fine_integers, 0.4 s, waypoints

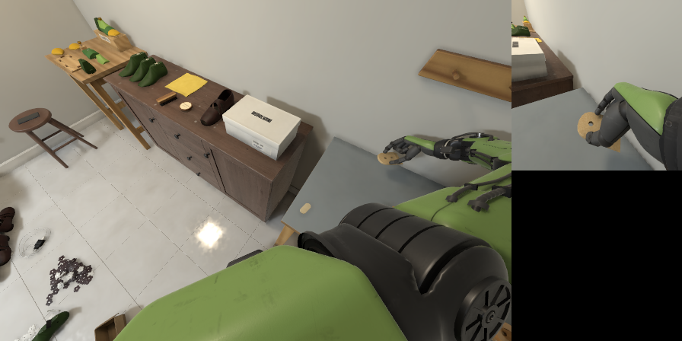R 294 -683 110, 15 38 -91, 94 -33 2, 24, tips 15 20 124, 16 74 126, 6 45 63, -10 43 56. Base. Head -22 58. Camera 114 -26 663, 49 -20 -85, -38 -93 0
29396,-68305,11043,-23318,-16620,-5185,2396,1523,2044,12434,1568,7396,12550,615,4485,6304,-1028,4278,5595,0,0,0,-3846,10117

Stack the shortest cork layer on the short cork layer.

29400,-68259,15233,-23432,-16600,-5153,885,1510,2497,12333,1560,6945,12450,614,4432,6553,-1028,4229,5758,0,0,3,-3846,10114
